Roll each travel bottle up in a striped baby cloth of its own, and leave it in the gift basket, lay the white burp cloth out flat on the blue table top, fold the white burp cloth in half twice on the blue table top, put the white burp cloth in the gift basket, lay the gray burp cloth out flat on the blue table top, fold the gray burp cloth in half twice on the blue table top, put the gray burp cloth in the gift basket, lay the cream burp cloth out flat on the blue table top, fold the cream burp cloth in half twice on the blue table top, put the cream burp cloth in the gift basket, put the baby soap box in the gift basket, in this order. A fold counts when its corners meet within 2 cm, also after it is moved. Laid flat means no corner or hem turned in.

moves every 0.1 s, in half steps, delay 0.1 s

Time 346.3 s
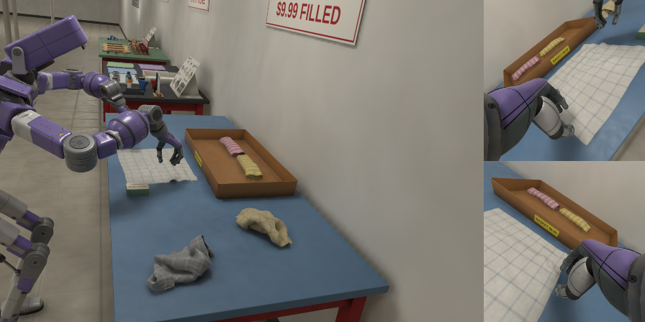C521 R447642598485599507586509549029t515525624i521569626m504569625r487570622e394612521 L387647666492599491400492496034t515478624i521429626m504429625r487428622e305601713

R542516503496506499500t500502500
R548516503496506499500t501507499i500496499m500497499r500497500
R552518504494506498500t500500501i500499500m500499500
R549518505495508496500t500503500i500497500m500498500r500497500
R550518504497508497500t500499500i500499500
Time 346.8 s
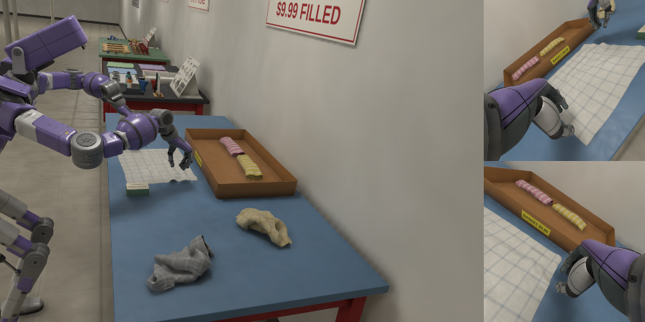C521 R460647599487599504589510544022t515529624i521565625m504566625r487565622e397612530 L387647666492599491400492496034t515478624i521429626m504429625r487428622e305601713

R550518504496506499500t500502500m500499500r500497500
R545516504496506499500t500507498i500497499m500498499
R537514503497506497500t500502500i500498500m500496500
R527510502497504497500t500502500m500499500
R519506501t500498501m500500501
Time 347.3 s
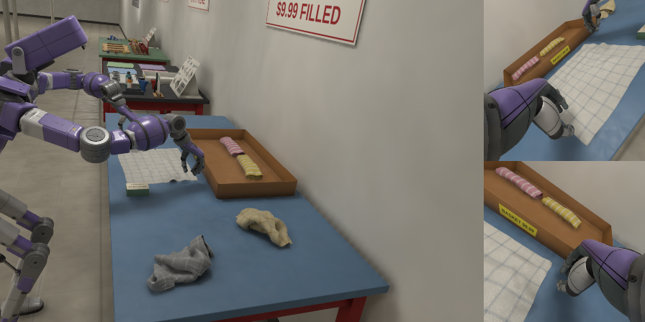C521 R470651600488599502592511539014t515533623i520562625m504563625r487562622e399610540 L387647666492599491400492496034t515478624i521429626m504429625r487428622e305601713

R510504502498502499500t500501500i500499500m500499500
R504502501t501508498i500495499m500497499
Rt500501500i501500500m500499500
Rt500497501
Rt499494502i500504501m500502501r500501500 Li500499500m500499500r500499500
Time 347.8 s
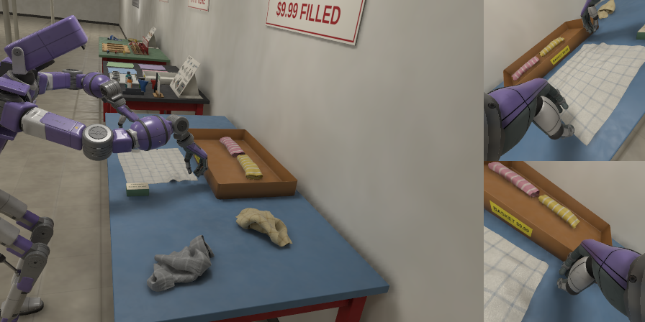C521 R472651600488599501592511538010t516536623i521560625m504562625r487562622e399610541 L387647666492599491400492496034t515478624i521429626m504429625r487428622e305601713

R494498500501500498500m500501500e500496487 L504500501500496500500
R485494501t500496500i500503500m500502500r500503500 L506500502500494500500t500501500i500498500m500498500r500498500
R476490502501502496500i500503500m500503500r500503500 L510500502502492501500m500499500
R468490501501502496500t500499500i500501500m500501500r500501500 L515498506503490499500t500502500i500498500m500498500r500498500
R460486500502502494500t500495500i500505500m500505500r500505500 L519498507503488497500
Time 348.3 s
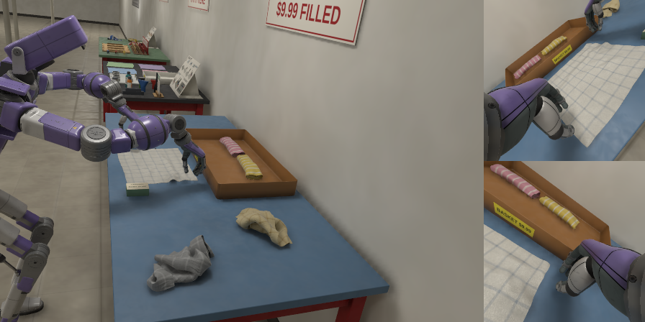C521 R468650600491600501593508537020t515529624i521564625m504565625r487565622e398611536 L388647666492599491401492492037t514479624i521427626m504427625r487426622e307601713

R455482500504502495500t500497500i500502500m500502500r500502500 L519498505503486497500t501503500m500498500
R452482502504502495500t500493500i500507500m500507500r500507500 L521500506503484499500i500499500r500499500
R452484502502502494500t500498500i500502500m500501500r500501500 L521500506503484499500t500502500i500498500m500498500r500498500
R456486503t500494500i500506500m500506500r500506500 L519500505503486499500m500499500
R463488503501502496500t500498500i500502500m500501500r500501500 L518498504503488497500t500501500m500499500
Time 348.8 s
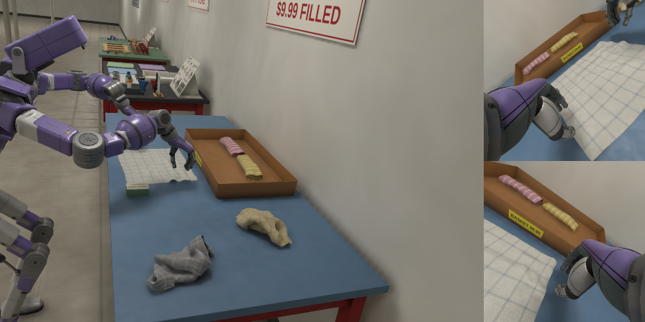C521 R457646601496600504593502536032t515524625i521570625m504570625r487571622e396612526 L394646668495600493403494478043t515482624i521424626m504424625r487424622e312602711

R474490501t500494500i500506500m500506500r500506500 L513498505503490499500t500501500
R480494501501500498500 L509500503501492498500
R489496500 L504500501500496500500
hold
hold
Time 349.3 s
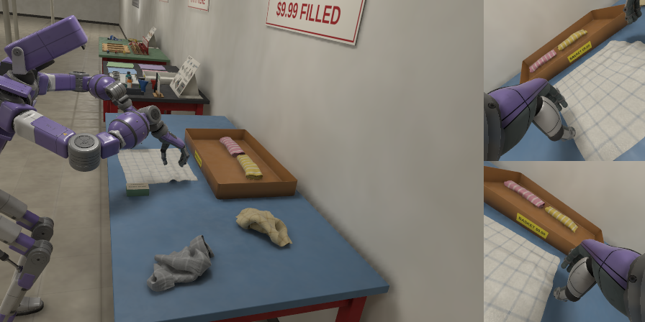C521 R451644601498600504594500535044t515517625i521577625m504576625r487577622e395613524 L396646669496600493404495472044t515483624i521424626m504423625r487423622e314602711

hold
B496499500
B484497500
B468494500
B455492500
B449491500
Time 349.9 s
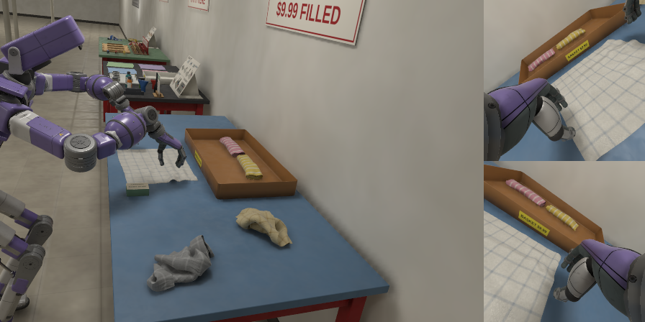C521 R442644595498600504594500535044t515517625i521577625m504577625r487577622e385613518 L387646663496600493404494472044t515483624i521424626m504423625r487423622e304602705

B451491500
B460493500
B476496501
hold
hold
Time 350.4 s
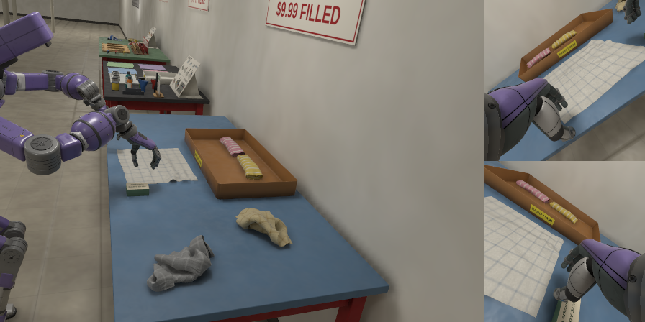C521 R425643586499600505594500535045t515517625i521577625m504577625r487577622e370613509 L370646654497600494404495472044t515483624i521424626m504423625r487423622e288602696

hold
hold
hold
hold
hold
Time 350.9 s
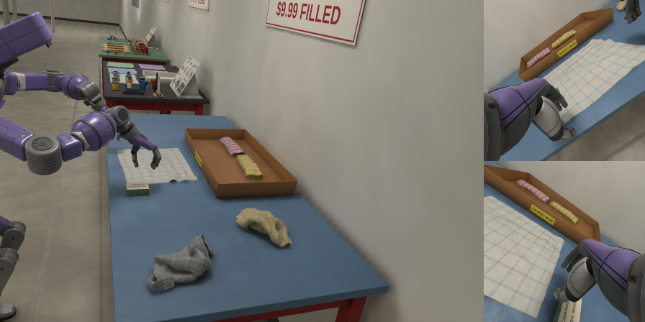C521 R427644587498600504594500535045t515517625i521577625m504577625r487577622e371613510 L372646654496600493404495472044t515483624i521424626m504423625r487423622e289602696

hold
L500500500
hold
hold
R494504500 L501502503500498500500
R485506501498498499500 L504504506503494499500
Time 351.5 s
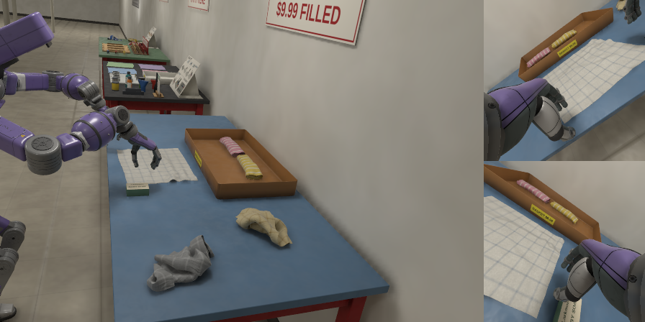C521 R427644587498600505594500535045t515517625i521577625m504577625r487577622e371613510 L372646654496600493404495472044t515483624i521424626m504423625r487423622e289602696

R476512502496496500500 L507510509504492500500
R469518503496494500500 L510516512505490498500
R463528503496494500500 L513522516505488498500
R459534502496494500500 L513528518507486498500
R462540499496494500500 L513536516504488500500
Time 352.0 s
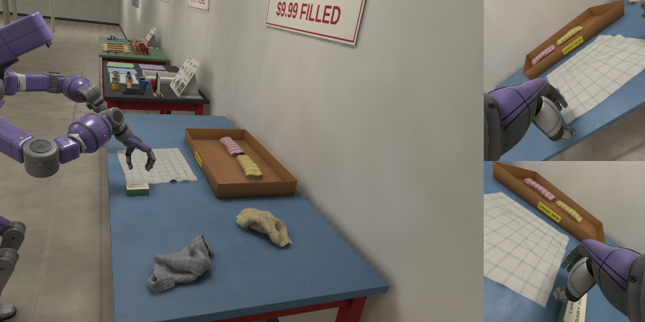C521 R419649587498600501592501539045t515517625i521577625m504577625r487577622e369616507 L374650658498600497407497463044t515483624i521424626m504423625r487423622e291604695

R468544499 L513538511503494499500
R475544497498498499500 L512538507
R482538497 L509534505
R488532498 L506530502
R494524498 L504522501
